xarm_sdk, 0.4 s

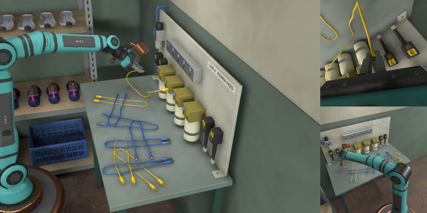R 795 208 152, 70 -8 -71, 34 91 23, 11. Camera 278 -1407 983, 31 79 -53, 93 -35 2
arm.set_servo_cartesian([794.6, 208.1, 151.5, 162.1, 41.8, 147.7])
arm.set_gripper_position(87)

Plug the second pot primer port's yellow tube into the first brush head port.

arm.set_servo_cartesian([865.9, 297.7, 158.6, 154.0, 39.9, 158.9])
arm.set_gripper_position(1)
